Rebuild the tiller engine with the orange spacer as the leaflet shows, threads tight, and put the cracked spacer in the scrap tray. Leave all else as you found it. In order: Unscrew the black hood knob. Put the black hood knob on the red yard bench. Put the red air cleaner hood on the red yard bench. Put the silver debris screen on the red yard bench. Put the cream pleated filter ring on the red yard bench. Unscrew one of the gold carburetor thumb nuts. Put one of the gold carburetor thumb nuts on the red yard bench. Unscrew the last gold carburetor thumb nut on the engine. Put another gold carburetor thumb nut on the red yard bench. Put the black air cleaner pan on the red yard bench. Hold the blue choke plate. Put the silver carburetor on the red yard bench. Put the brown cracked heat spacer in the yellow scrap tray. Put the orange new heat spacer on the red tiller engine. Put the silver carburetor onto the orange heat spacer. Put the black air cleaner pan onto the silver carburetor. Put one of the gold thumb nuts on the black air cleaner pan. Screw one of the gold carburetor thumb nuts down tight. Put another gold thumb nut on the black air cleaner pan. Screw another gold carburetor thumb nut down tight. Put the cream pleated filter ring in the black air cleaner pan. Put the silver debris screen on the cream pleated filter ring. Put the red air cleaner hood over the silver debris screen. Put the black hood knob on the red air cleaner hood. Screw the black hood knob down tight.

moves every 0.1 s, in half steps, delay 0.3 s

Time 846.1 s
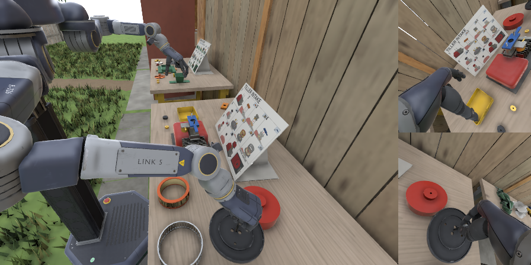C534 R530615314499600500598501482000t516538624i516553626m506545565r490542558l478541552e437535287 L469569499500600500403500522094t515507624i524398625m506399625r490460566l479461559e369514529

R503544486e507526515
R500530496
R497520499t500505499i501495499
R498508501t500502500i500499500
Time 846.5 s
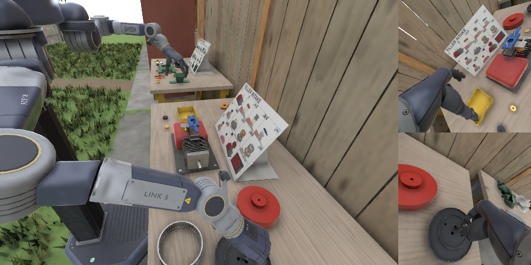C534 R533628303499600500598501478000t516538624i516553626m506545565r490542558l478541552e439543290 L469569499500600500403500522094t515507624i524398625m506399625r490460566l479461559e369514529

R498502501t500499500i500501500
Rt501498499i500502499
Rt501497499i500503499
R498500501t500496500i499505500
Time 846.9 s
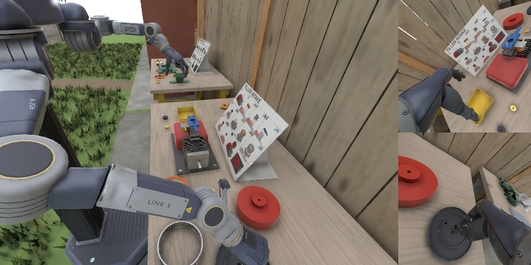C534 R533634302500600500597500477000t515537624i516554626m506545565r490542558l478541552e440545292 L469569499500600500403500522094t515507624i524398625m506399625r490460566l479461559e369514529

Rt499493500i498510500m500499505r500499504l500499502
Rt499495501i499508500m500500504l501497503
Rm500501504l501499505
R498498501m500501503r500500502l500500504
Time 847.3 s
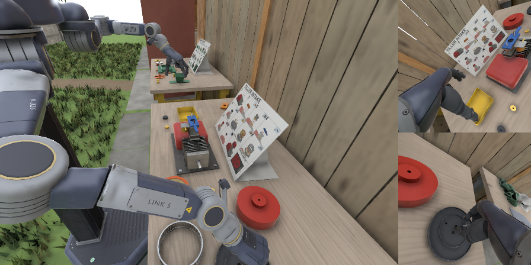C534 R533634302499600500597500478002t516534624i516557625m506545565r490542558l478541552e440546292 L469569499500600500403500522094t515507624i524398625m506399625r490460566l479461559e369514529

Rt500499500m500500502r500500502
R499498503m500500502r500500502l500500502
Rm500500502r500500502
Rr500500502
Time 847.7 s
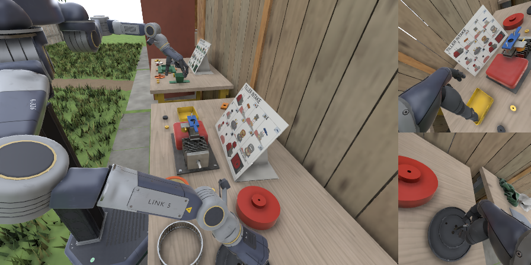C534 R533634303499600500597500477011t515529624i515565625m506545570r490541562l479539557e440546292 L469569499500600500403500522094t515507624i524398625m506399625r490460566l479461559e369514529

R497498499l500500501
R497490499m500499501r500500501
R497478499
R498462501m500499501
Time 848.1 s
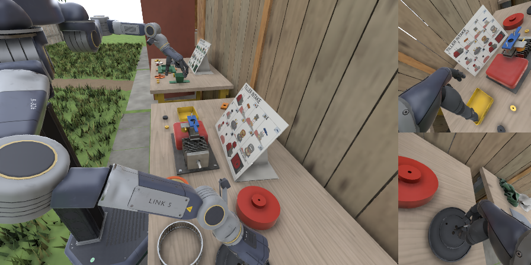C534 R533634303499600500597500477012t515528624i515565625m506545572r490541565l479539559e440546292 L469569499500600500403500522094t515507624i524398625m506399625r490460566l479461559e369514529

R497446499502500499500m500500501
R493438507502498499500e491460482
R484436520500494500500
R473436536500486500500
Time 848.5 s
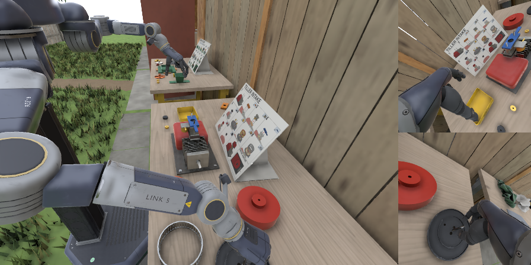C534 R533628303500600500597500477011t515528624i515565625m507544574r490541566l478539560e439543290 L469569499500600500403500522094t515507624i524398625m506399625r490460566l479461559e369514529

R463432553500478500500
R456430561500470500500e473450480
R452430566501464502500e478446484
R451430567501460502500e477448486
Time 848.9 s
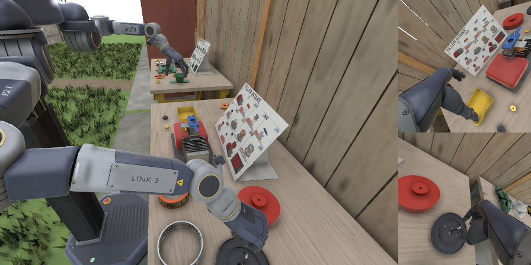C534 R529614309500600500599500485011t515528624i515565625m507544574r490541566l478539560e435535286 L469569499500600500403500522094t515507624i524398625m506399625r490460566l479461559e369514529

R452430566500458500500e479452490 Le503502501
R453430568500458500500e481456493 Le503504501
R452430569501458502500e482462495
R452432566501460502500e486468497
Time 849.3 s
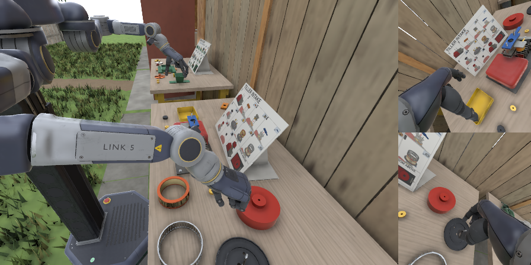C534 R519598323500600500599500512011t515528624i515565625m507544574r490541566l478539560e429524282 L469569499500600500403500522094t515507624i524398625m506399625r490460566l479461559e369514529

R456434564503462501500e490474499
R459440558503468501500
R463446550500474500500
R470454543500480500500
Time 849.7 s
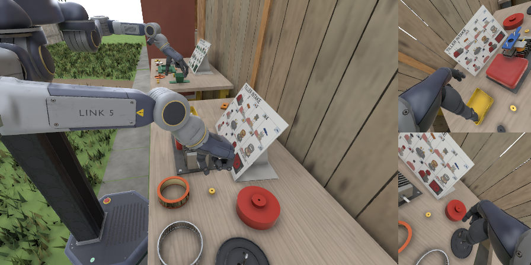C534 R509584338500600499591500542011t515528624i515565625m507544574r490541566l478539560e425515281 L469569499500600500403500522094t515507624i524398625m506399625r490460566l479461559e369514529

R477464534501486502500
R483474525501492502500
R488482518
R491490508500498500500
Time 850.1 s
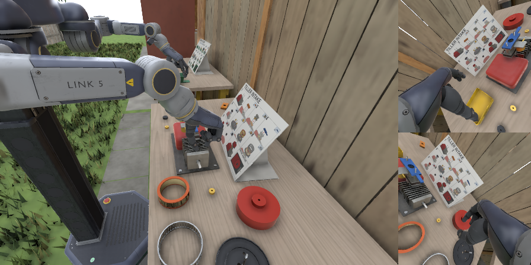C534 R502573348500600500582500558011t515528624i515565625m507544574r490541566l478539560e423511281 L469569499500600500403500522094t515507624i524398625m506399625r490460566l479461559e369514529

R495494503
hold
hold
hold
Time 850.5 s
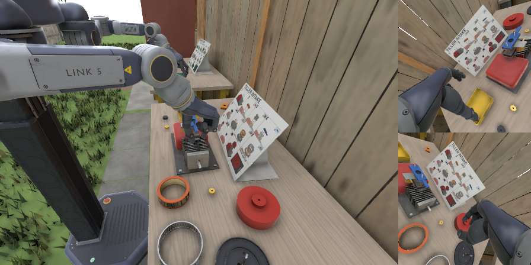C534 R500569352500600500580500560011t515528624i515565625m507544574r490541566l478539560e424509281 L469569499500600500403500522094t515507624i524398625m506399625r490460566l479461559e369515529

Rt500499501i500503501m500500502
Rt500489502i500513503m499501514
Rt500475502i504527502m498515536
Rt500467498i504530498m498541545
Rt500472496i508525496m501558532
Rm502545513
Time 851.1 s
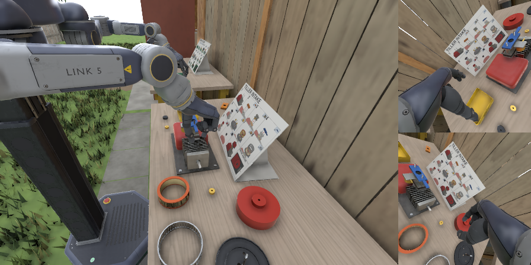C534 R500569352500600500580500560017t515525625i515571627m506543579r490541566l478539560e424509281 L469569499500600500403500522094t515507624i524398625m506399625r490460566l479461559e369515529

Rm502524501
hold
hold
hold
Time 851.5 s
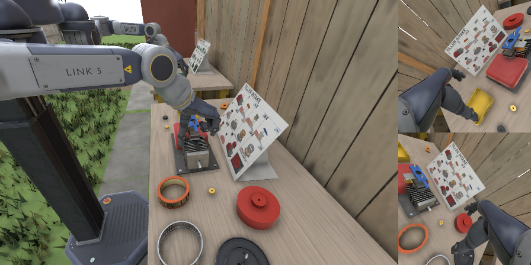C534 R500569352500600500580500560096t515490623i523605625m506599626r490541566l478539560e424509281 L469569499500600500403500522094t515507624i524398625m506399625r490460566l479461559e369515529

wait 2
R496502512t500514502i500491501m500491500e510492505
R494504528502502499500t500517502i500488501m500488500e517486508
R494508547500506500500t500515501i500487500m500488500e533480514
R492512562500508500500t500511500i500489500m500488500e551486524
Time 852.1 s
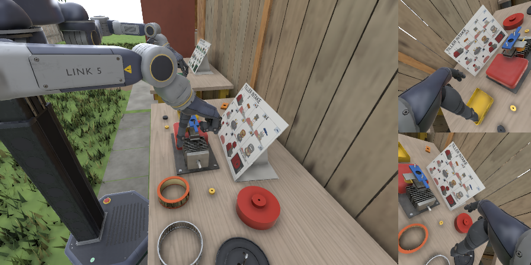C534 R500569352500600500580500560096t515488623i524606624m507607625r490541566l478539560e424509281 L469569499500600500403500522094t515507624i524398625m506399625r490460566l479461559e369515529

R491518579500512500500t500504500i500488500m500488500e569512529
R493520593500516500500t500506500i500495500m500494500e584518541
R491520601500518500500i500496500m500495500
R489520602500520500500t500502500i500499500m500499500
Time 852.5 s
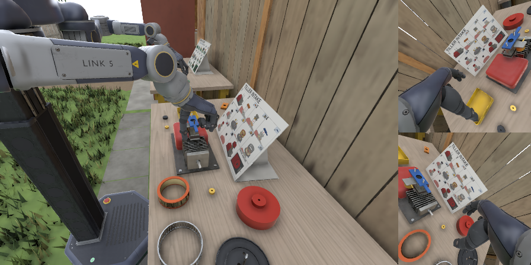C534 R499571361500600500582500557068t515507625i524589625m506591625r490541566l478539560e431505284 L469569499500600500403500522094t515507624i524398625m506399625r490460566l479461559e369514529

R488522603502522499500t501506500i500496500m500496500r500500499l501500498
R489522605502524499500t500501500i500499500m500499500r500499500l501500500e594524601
R491522604500522500500t500507499i500496499m500496499r500500499l500500499e585522614
R491522601500520500500t500498500i500501500m500499500r500500501l500500501e570522617
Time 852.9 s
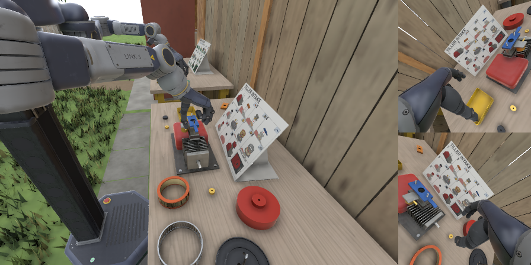C534 R498576383499600500589501546056t515512625i524582626m506583625r490541566l478539560e451509296 L469569499500600500403500522094t515507624i524398625m506399625r490460566l479461559e369515529

R491522596501518497500t500497500e555522615
R489522590501516497500e541522604
R490524573500512500500m500501500e527524590
R492528558500508500500e516524573
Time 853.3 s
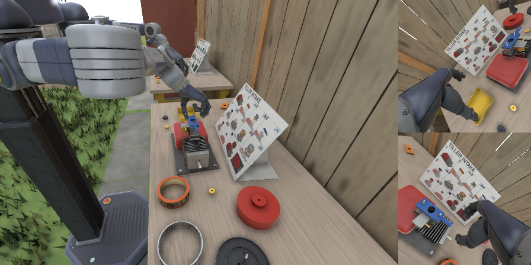C534 R496581406499600500595501530048t515516624i524579625m506580625r490540565l479539559e469514320 L469569499500600500403500522094t515507624i524398625m506399625r490460566l479461559e369514529

R496536534e509528544
R498544516e503528527
R498546504e501526509
R497542499e500524507
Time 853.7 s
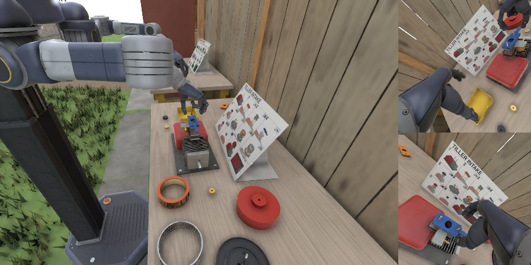C534 R494587423500600500598500521053t515513625i524581626m506581625r490540566l479539560e476519340 L469569499500600500403500522094t515507624i524398625m506399625r490460566l479461559e369514529

R499532498
R499520498t500504500i500496500m500496500
R498510497t500512500i500488500m500488500
R498504497t500512500i500488500m500488500
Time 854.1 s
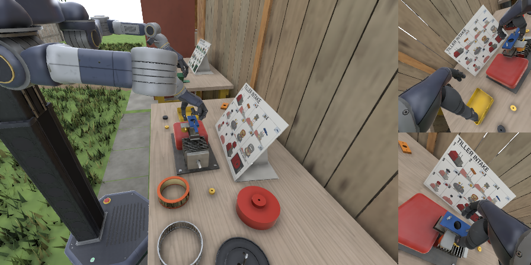C534 R494597426500600500598500521054t515513625i524581626m506582625r490540566l479539560e476525344 L469569499500600500403500522094t515507624i524398625m506399625r490460566l479461559e369514529

Rt500503500i500499500m500496500
Rt500503499i499499499m500500499r500500499l500500499
Rt501509498i499496499m500498499r500500497l500500497
Rt501513497i499494499m500495498
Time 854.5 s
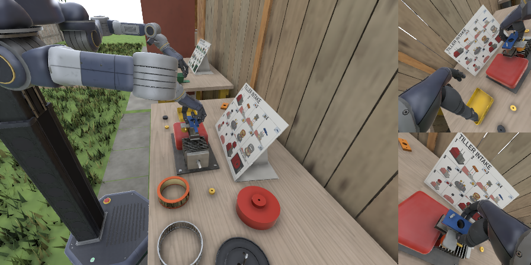C534 R494600426500600500598500521037t515521625i524573626m506573626r490540566l479539560e476527344 L469569499500600500403500522094t515507624i524398625m506399625r490460566l479461559e369514529

Rr500500497l501500497
Rt501513497i500491498m499492498r500500497
Rl501501498
R500500496r499500497l500500498
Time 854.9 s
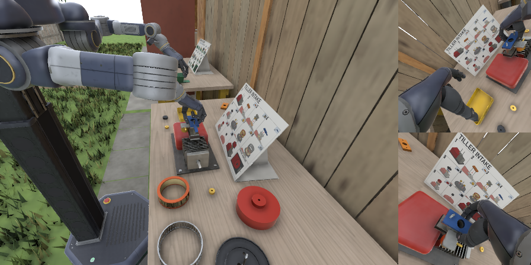C534 R494600426500600500598500521036t515522624i523573625m507573625r491540563l479539557e476527344 L469569499500600500403500522094t515507624i524398625m506399625r490460566l479461559e369514529

Ri499492499l500500498
Rr500501497l500500498
hold
Rt500514497r500501498l500501498
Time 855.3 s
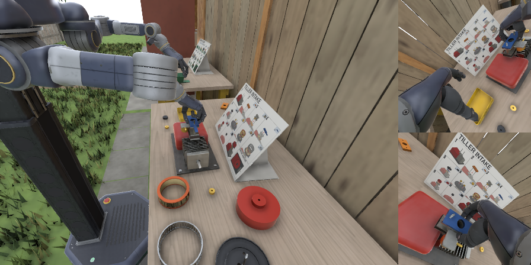C534 R495600425500600500598500521035t515522624i524572625m506572625r490540560l479540554e476527344 L469569499500600500403500522094t515507624i524398625m506399625r490460566l479461559e369514529

R498496497t501519496i499490498m500491498r499501499
R498492497t501521495i499489497m500490497r499501499l500501499
R498484497r500501499l500501499
R498478497i499488498r500501499
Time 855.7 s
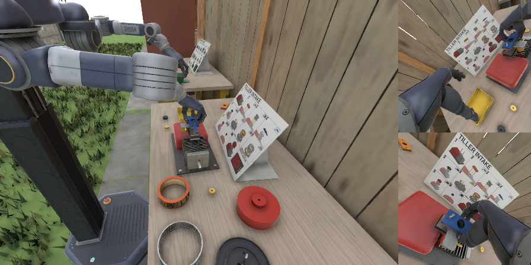C534 R495600425500600500598500521035t515522624i524572625m506572625r490541557l479540552e476527344 L469569499500600500403500522094t515507624i524398625m506399625r490460566l479461559e369514529

R498476497
R499474498
R499474498e501480502
R498474497
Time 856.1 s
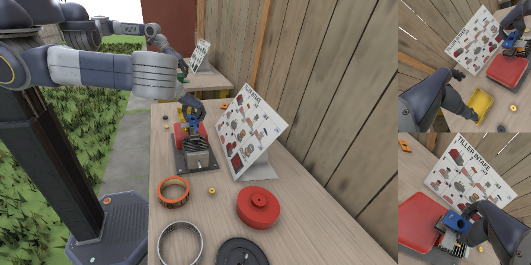C534 R494598425500600500598500521034t515522624i524572625m506572625r490542556l478542551e476526343 L469569499500600500403500522094t515507624i524398625m506399625r490460566l479461559e369514529

R497472492 L499500491
R499466484 L504502481500498500500
R502464466500498500500 L508506464499496498500
R503466441501492502500e487474435 L512508449501494497500e530482502
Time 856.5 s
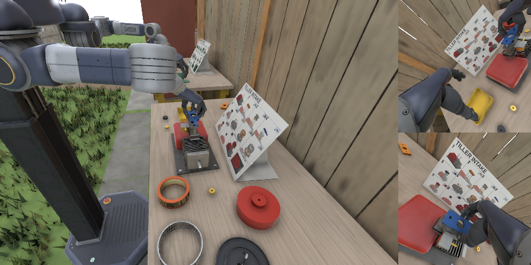C534 R494592425500600500598500521034t515522624i524571626m506572625r490543556l478542551e476522343 L469569499500600500403500522094t515507624i524398625m506399625r490460566l479461559e369515529

R505468419501488502500e474472405 L517512430501492497500
R507470400500484500500e459474388 L521514415501488497500
R507474393500482500500e444474384 L523518407500484496500
R506476391500480500500e429476382 L525520403501482494500
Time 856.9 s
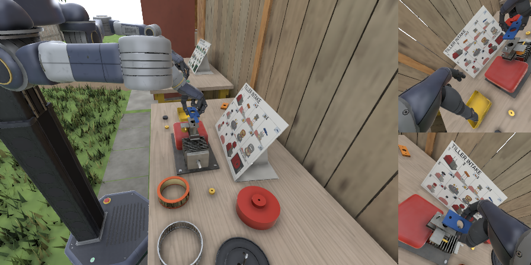C534 R495585418500600500597500524034t515522624i524571626m506572625r490543556l478542551e474517334 L471571492501600500402501520094t515507624i524398625m506399625r490460566l479461559e373513529

R506474391500478500500e415476386 L526520400500480493500
R506476391500476500500e406476401 L526520400498478494500
R507476393500478500500e402476418 L525520403498478494500
R507476396500480500500e403484431 L525520403500478493500
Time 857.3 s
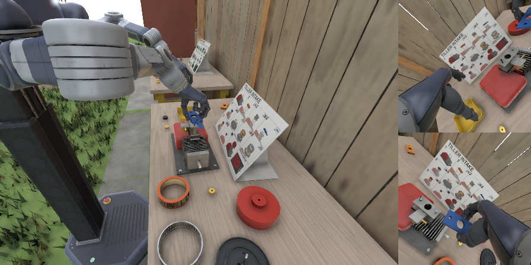C534 R497579396500600500593500536034t515522624i524571626m506572625r490543556l478542551e462512309 L476575473503600501400503509094t515507624i524398625m506399625r490460566l479461559e391511528

R507476403500482500500e413494446 L525520403501480494500
R504480414500484500500e426506459 L525520406500482496500
R502484430500488500500e444512472 L522520412500486496500
R503486446500492500500e458512479 L520522423500490496500
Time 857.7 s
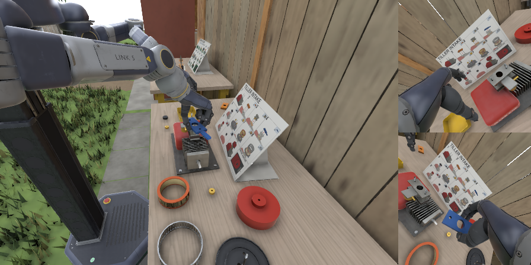C534 R498574372500600500586500551034t515522624i524571626m506572625r490543556l478542551e440507289 L482580451508600501401508493094t515507624i524398625m506399625r490460566l479461559e418518519

R501490461 L514526441501492497500
R498492475498496501500 L509532459
R497494485 L505540475499498498500
R498496494 L499550491
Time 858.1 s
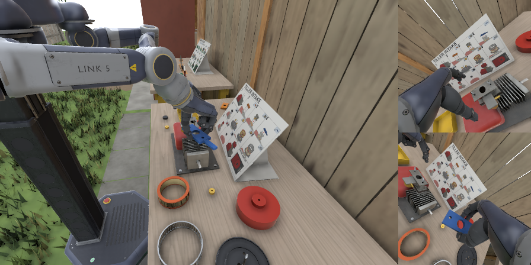C534 R500570356500600501581499559034t515522624i524571626m506572625r490543556l478542551e426508282 L488584431511599502402511482094t515507624i524398625m506399625r490460566l479461559e439524502

R499498498 L497552499
L498546501e500522496
L497536502e500516496
L497526502e499512498
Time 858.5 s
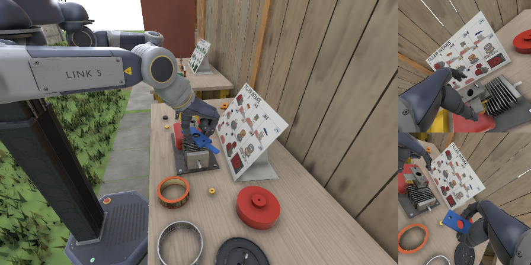C534 R500569352500600500580500560034t515522624i524571626m506572625r490543556l478542551e424510281 L490594425511599503403511479094t515507624i524398625m506399625r490460566l479461559e443531494

L497514502t500492500i500509500m500508500
R497498502 L498506501t500489500i500512500m500512500
Rt503521495i498488497r500501500 L498502501t500490500i500511500m500512500
Lt500491500i500504500m500505500
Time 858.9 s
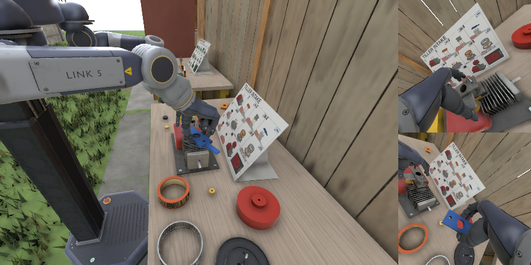C534 R500569351500600500580500560034t515522624i524571626m506572625r490543556l478542551e424510281 L490602425511599503403512479094t515507624i524398625m506399625r490460566l479461559e443535493

Lt500496501i499501501m500501500
Lt500488501i499505501m500505500r500500497l500500498
Lt501479500i499511500m500510499
Lt501478500m500511499r500500497l501500497
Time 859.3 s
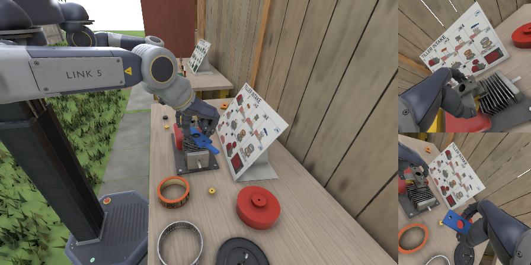C534 R500569351500600500580500560034t515522624i523571626m506572625r490543556l478542551e424510281 L490603425511599503403512479075t515499624i524409625m506409625r490460566l479461559e443536493

Li500511500m500511499r500500497
R496498505 L498500504r500500497l501499498
Lt501478499r500500497l500499498
L498500504r500500497l500500498
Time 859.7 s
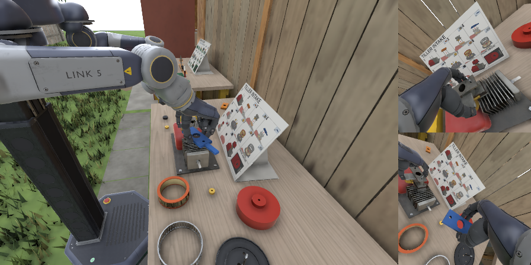C534 R500569351500600500580500560034t515522624i523571626m506572625r490543556l478542551e424510281 L490603425511599503403512479074t515498625i524409626m506409625r490460563l479461557e443536493

Ll500500498
Lr500499498l500499498
L498498504
L498490504
L497480502r500499499l500499499
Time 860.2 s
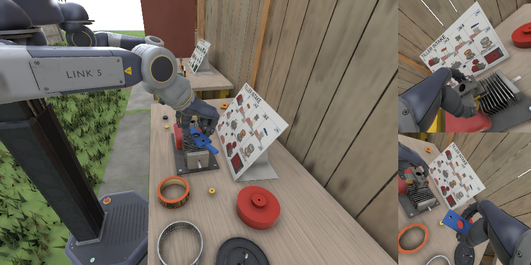C534 R500569352500600500580500560034t515522624i523571626m506572625r490543556l478542551e424510281 L490603425511599502403512479073t516498625i524410626m506409625r490460559l479460553e443536493

L497466502
L497456502
R497498502 L497454502r499499499e502474503
Rt501521495 L498454501e504468502
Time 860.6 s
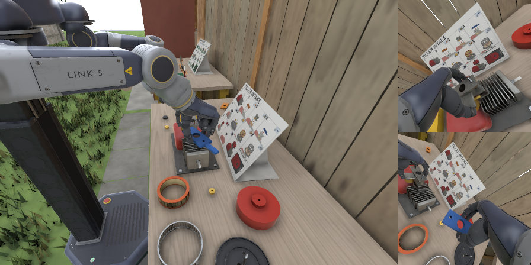C534 R500569352500600500580500560034t515522624i523571626m506572625r490543556l478542551e424510281 L490601425511599502403511479073t516498625i524410626m506409625r490459557l478458552e443535494

L498454501
L497452502
L497452502
L497456502
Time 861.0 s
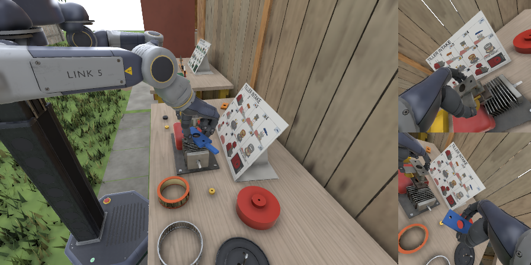C534 R500570352500600500580500560034t515522624i523571626m506572625r490543556l478542551e424510281 L490591425511599503403512479073t516498625i524410626m506409625r490458556l478458551e443530495

L493460512
L487464528500498500500e485476524
L476474548e469478541
L468484568500496500500e451488557
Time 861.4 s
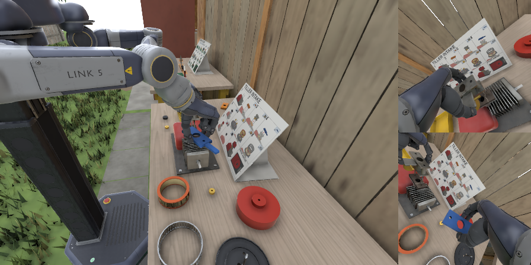C534 R500569352500600500580500560034t515522624i523571626m506572625r490543556l478542551e424510281 L489582426511599502403512479073t516498625i524410626m506409625r490458556l478458551e443526496

L461494584500494500500e436494567
L458502594500492500500e423498573
L456512597500492500500e413500568
L456520595500492500500e405500563
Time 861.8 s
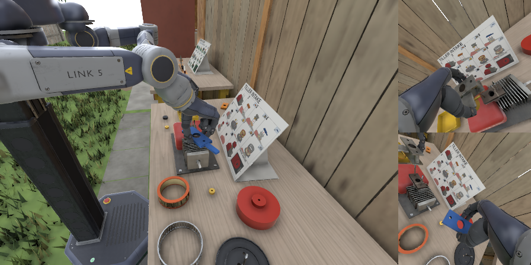C534 R500569352500600500580500560034t515522624i523571626m506572625r490543556l478542551e424510281 L484577438511599503403512477073t516498625i524410626m506409625r490458556l478458551e436522505

L457528592500492500500e403502553
Re503500501 L457534589501490502500e401506545
L460538590501490502500t499479499r500499499e398508534
Re502504499 L460540590500490500500e398506526
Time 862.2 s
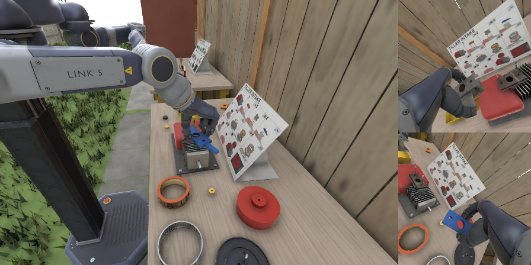C534 R500570352500600500580500560034t515522624i523571626m506572625r490543556l478542551e424510281 L475581459511599503405512471073t516498625i524410626m506409625r490458556l478458551e417522520

L459538588500488500500e399504517
L458538586500488500500e402500511
L459540588502488499500e407500503
Re503502501 L460540590502490499500e412500497
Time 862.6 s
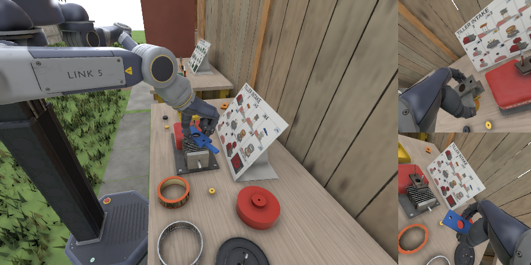C534 R500569352500600500580500560034t515522624i523571626m506572625r490543556l478542551e424510281 L467590479510599504407511464073t514498625i524410626m506409625r490457556l478458551e394523528

Re501492502 L461540587500490500500t502478500e421500489
L459540588500488500500e430500488
L459538588500488500500e436500486
Re503498501 L459538588500490500500e446502487
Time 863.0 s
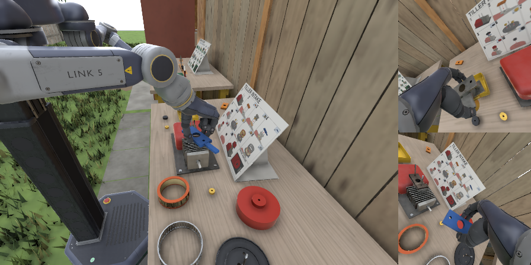C534 R500569352500600500580500560034t515522624i523571626m506572625r490543556l478542551e424510281 L458600498510599505411511456073t514498625i524410626m506409625r490457556l478458551e373523529

L460540585500490500500e458500487
L461540587502490499500e464504488
L461542587502490499500
L460544585500492500500
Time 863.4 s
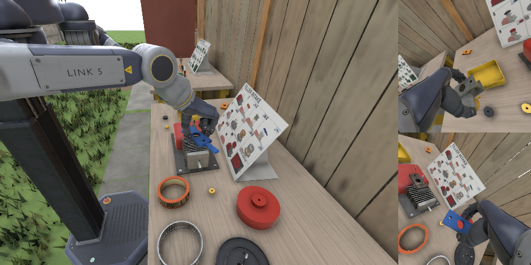C534 R500569352500600500580500560034t515522624i523571626m506572625r490543556l478542551e424509281 L450609518510599505415511449073t515498625i524410626m506409625r490457556l478458551e358524526

L463546579500492500500
L466550572500492500500
L473552558
L479550542503496501500
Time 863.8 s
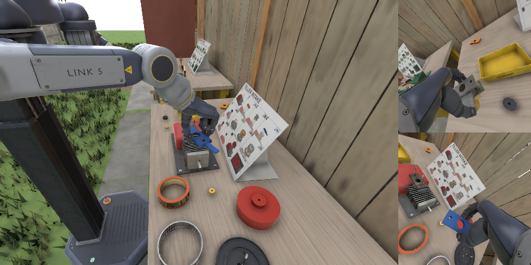C534 R500569352500600500580500560034t515522624i523571626m506572625r490543556l478542551e424509281 L442619537509599506418511443073t515498625i524410626m506409625r490457556l478458551e351526524

L487546525
L491540513
L495528503
L499518498t501484500i499508500m500508499
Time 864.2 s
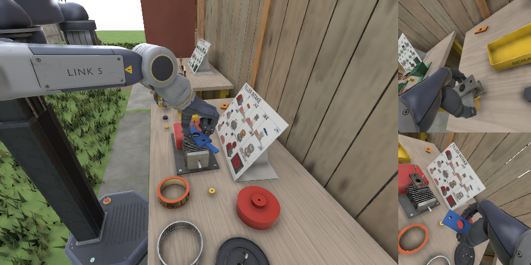C534 R500569352500600500580500560034t515522624i523571626m506572625r490543556l478542551e424509281 L436632549509599507420511440073t515498625i524410626m506409625r490457556l478458551e350534522

L499508498t500495500i500503500m500503500
L498502501t500501500i500499500m500499500
Lt500502500i500498500m500498500
L499500498499500498500t500502500i500497500m500496500
